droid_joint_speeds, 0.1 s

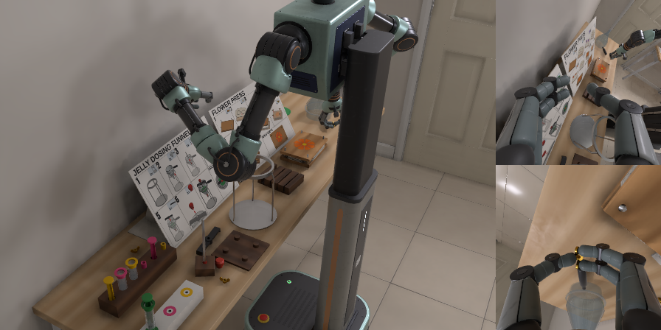R joints -52 50 110 24 -58 -11, 146 -470 70, -3 -20 -98, 80 59 -14, 3, tips 0 -12 130, 12 8 130, -12 8 130. L joints 2 30 124 83 -92 63, 399 133 387, 6 -80 -59, -89 -32 34, 25, tips 0 22 145, 12 -20 146, -12 -21 146. Torso joints 914. Base. Camera -539 1472 1229, 41 -72 -56, -87 -50 1

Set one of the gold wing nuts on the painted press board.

[0.23, -0.69, 0.38, -0.61, -0.74, -1.60, 1.00, 0.000, 0.000, 0.000, 0.000, 0.000, 0.000, 0.000, 0.000, 0.000, 0.00, 0.00, 0.00, 0.00, 0.00, 0.00, 0.80, 0.000, 0.000, 0.000, 0.000, 0.000, 0.000, 0.000, 0.000, 0.000, 0.000, 0.000, 0.000, 0.00]
